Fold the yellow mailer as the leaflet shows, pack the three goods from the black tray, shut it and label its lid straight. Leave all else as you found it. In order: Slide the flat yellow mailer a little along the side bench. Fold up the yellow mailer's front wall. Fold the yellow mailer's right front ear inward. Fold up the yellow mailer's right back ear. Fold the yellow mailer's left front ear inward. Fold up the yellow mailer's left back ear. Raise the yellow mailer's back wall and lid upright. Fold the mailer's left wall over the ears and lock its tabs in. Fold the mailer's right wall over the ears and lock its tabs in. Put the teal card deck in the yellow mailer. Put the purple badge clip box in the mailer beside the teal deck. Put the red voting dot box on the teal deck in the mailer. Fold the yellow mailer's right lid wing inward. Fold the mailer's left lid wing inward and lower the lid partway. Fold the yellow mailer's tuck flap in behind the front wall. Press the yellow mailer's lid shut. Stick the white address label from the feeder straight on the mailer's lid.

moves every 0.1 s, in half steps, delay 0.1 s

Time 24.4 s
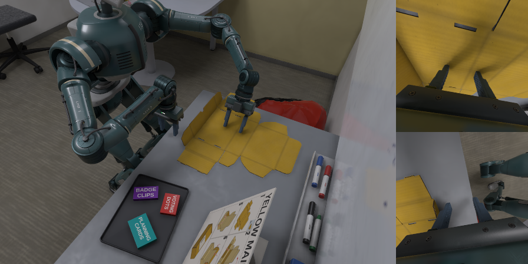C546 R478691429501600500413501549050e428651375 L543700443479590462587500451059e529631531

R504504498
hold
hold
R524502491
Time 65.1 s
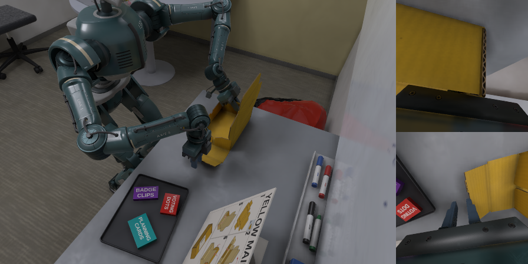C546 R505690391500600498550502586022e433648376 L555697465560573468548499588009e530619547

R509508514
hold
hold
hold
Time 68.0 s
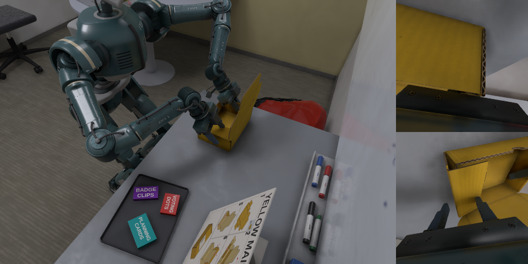C546 R527686419552585498537479590062e438656381 L555697465560574468548499588009e530620547

R504528501472516507500e536496522
R508536506477514507500e538498526
R507556500484510508500
R506568495492506507460
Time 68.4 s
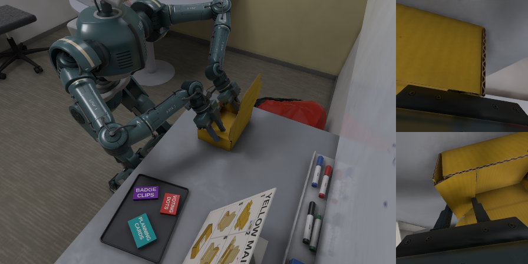C546 R528693421548584475548498588042e445656386 L555697465560574468548499588009e530620547

R502536494498502503460
R496512489500502503466
R496504489
R498500493
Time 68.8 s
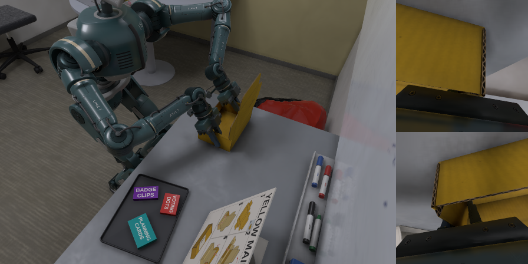C546 R527697418546585473550500587012e444658387 L555697465560574468548499588009e530620547

R501498498
hold
hold
hold
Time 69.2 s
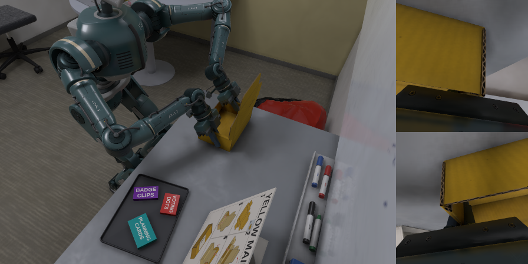C546 R527697418546585473549501587008e444658386 L555697465560574468548499588009e530620547

hold
hold
R502500501503500500510
R502500501503500500504
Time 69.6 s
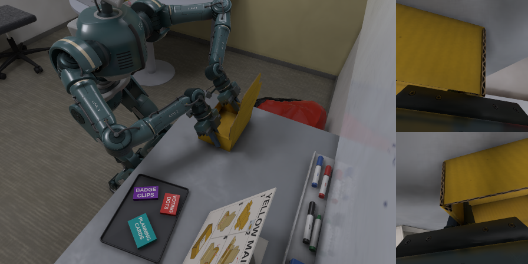C546 R527697418546585473549501587008e444658386 L555697465560574468548499588009e530620547

hold
hold
R501502498500500500500
R503500500493500492500
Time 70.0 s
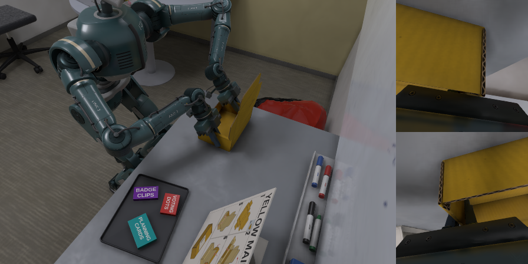C546 R527697418546585474549500587013e444658386 L555697465560574468548499588009e530620547

R504498498488502483500
R504504498484502478500
R504510498484502478500
R502516501490502490500
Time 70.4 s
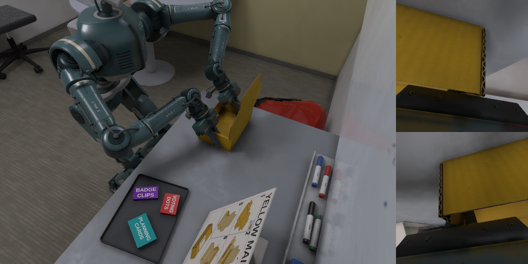C546 R528695418557575466550501586013e442660386 L555697465560574468548499588009e530620547

R498520503497502498493
R498520503498500499494
R499520504498498499495
hold
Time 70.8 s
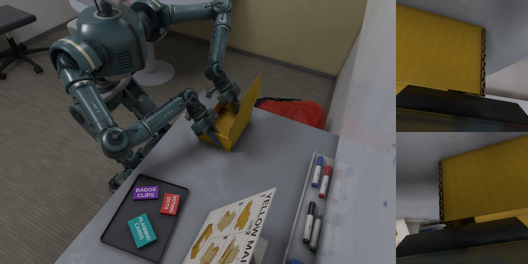C546 R528695417559573464551501586009e441660386 L555697465560574468548499588009e530620547

hold
hold
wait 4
R499526504496502499504
R499530502496502499508
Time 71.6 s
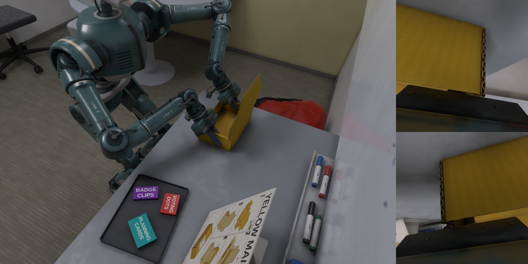C546 R528695417559573465550501586008e441660386 L555697465560574468548499588009e530620547

R499536502
R499542502
hold
hold
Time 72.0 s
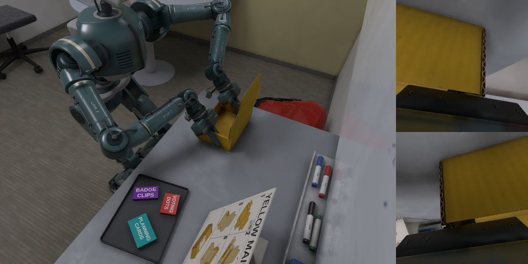C546 R528695417559572464550501586009e441660386 L555697465560574468548499588009e530620547

hold
R499540502497502500510
Re500506503
R499538502497500500500
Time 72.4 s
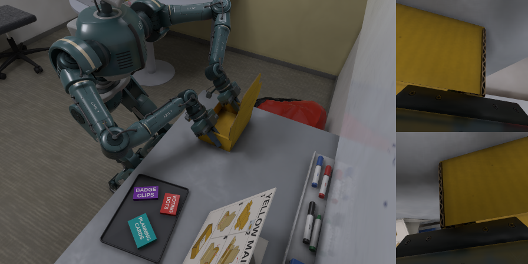C546 R528696417559573464551501586017e441660386 L555697465560574468548499588009e530620547

hold
R500538500
R500538500494502498490
hold
hold
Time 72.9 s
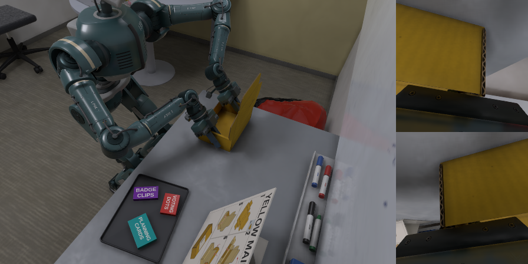C546 R528696418558574465550501586020e442659386 L555697465560574468548499588009e530620547

hold
hold
hold
R500528500495502496503
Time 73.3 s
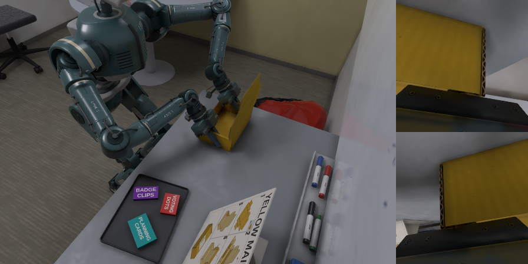C546 R528696417558574465551502586010e442659386 L555697465560574468548499588009e530620547

R502520501
R502514501
R502512501
hold
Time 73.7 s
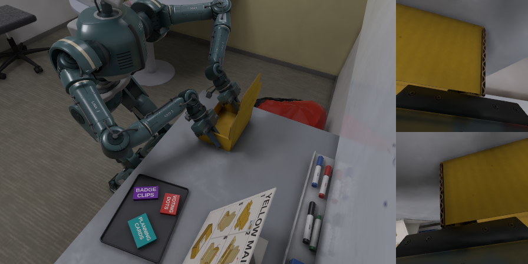C546 R528696417558573464551502586013e442659386 L555697465560574468548499588009e530620547

hold
hold
R500512503497500498487 L502518501
R499510502 L500514500
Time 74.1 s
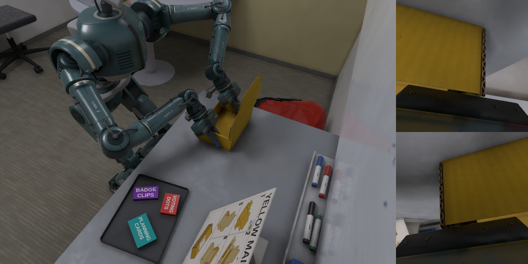C546 R528695417559572464551502586011e442659386 L555697465560574468548499588009e530620547

R494510501 L494514501
R486510499497500500500 L484514501500496493500
R477510497 L474514501
R475510496497498500517 L472514501499496494517e500508477
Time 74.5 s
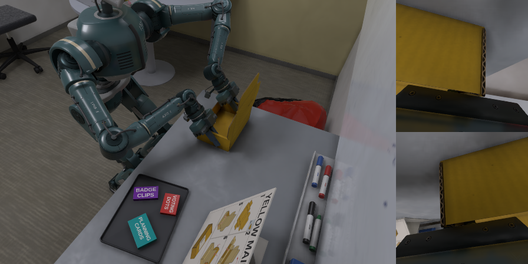C546 R526695417560572464550502587009e440659384 L552697465560573468548499588009e530620547

R482510497 L479514501e500506480
R490510500 L487512500500496493500e503510487
R496500499 L494506501e502508491
R494490501502500501500 L494494501500498497500
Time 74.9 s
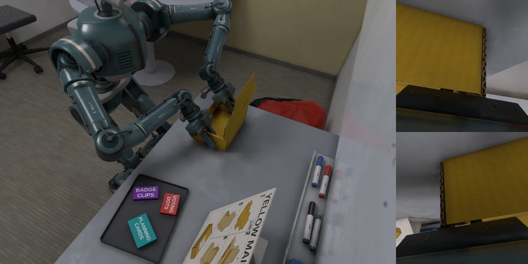C546 R523695417560572464549502587026e438659383 L549696465561573470546498589026e530619545

R486472505506496505500 L484474508501500506500
R474456511510494510500 L476452515503500512500
R467442513514496521500 L471438521510500520500
R465438503517500528540 L473434522513502525506e484442528
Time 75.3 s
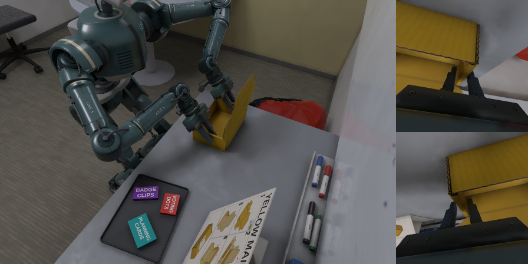C546 R518686419554580472547500588026e437655381 L544687468554580473546499589026e528613550

R457456470515506524540 L487448523508516516500e483456545
R452478431512514517540 L502466524501530506500e486484565
R450488414510516513540 L510474523499536502500
R448492410511516511538e428480465 L515474524498538499500
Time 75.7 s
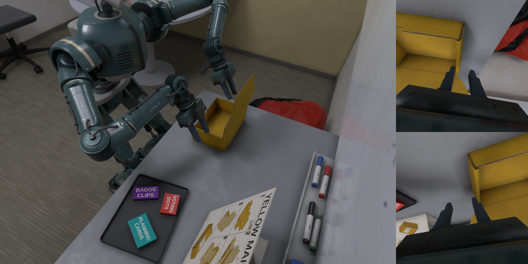C546 R508678407540589477554498584055e429649375 L544678473542584466562501578032e525607562

R448494413511516511500 L516474522498538499500
R450494411510518513500 L517474521497538500500
R448500410510518513500 L519472517497536500500
R448500410511516511500 L521472516497536498500
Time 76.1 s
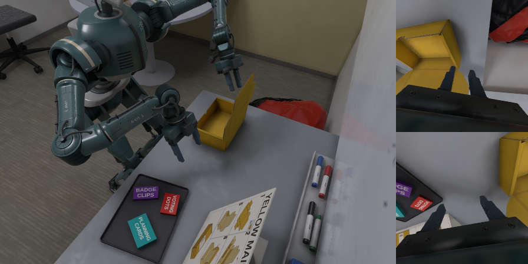C546 R496677387529594481564496576084e414646369 L547672478530583454582502558032e521608575

R448502410511516511500 L520472513497538498500
R450504411510516513500 L521472511498538499500
R450508411510518513500 L522472507498538499500
R450510411510518513500 L522472504498538499500
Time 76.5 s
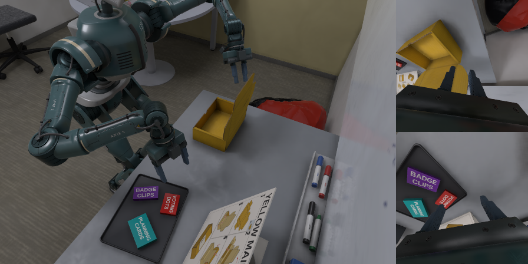C546 R483678365517598487575496566084e403643367 L553664480515582444596502529032e519612581

R450512411510516513500e470484497 L522472501498538499500
R448514413511516511500 L522472497498538499500
R450518414510516510500 L522472494497538498500
R448526413510516513500 L522472491496538499500e513502473
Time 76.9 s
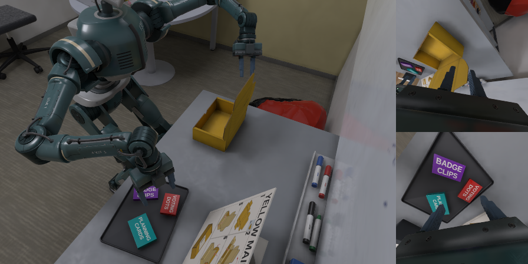C546 R473681348508599493582497557084e397641367 L557659480501581441600502504032e521614578

R452534418510516513500 L520472487497538500500e515498464
R457538424509516512500 L518472483498538499500e518498453
R474526455505510506500 L517474481497538498500
R491508486 L517474478497538498500
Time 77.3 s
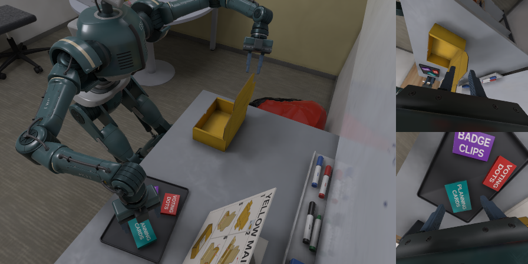C546 R465688333500600501588500548084e398642367 L562652477484579441597501476032e525614568

L514476475498536499500
L509478474498534499500
L505488484498522499500
hold
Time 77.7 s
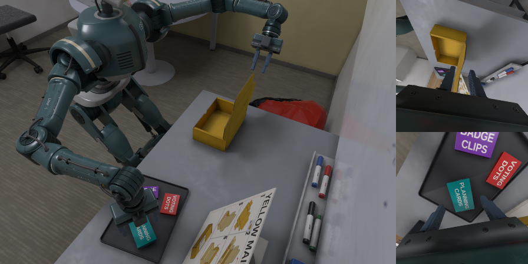C546 R464688332500600500588500548084e398642367 L564648472471579446588500453032e528614555

hold
hold
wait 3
L500496503
R500498500
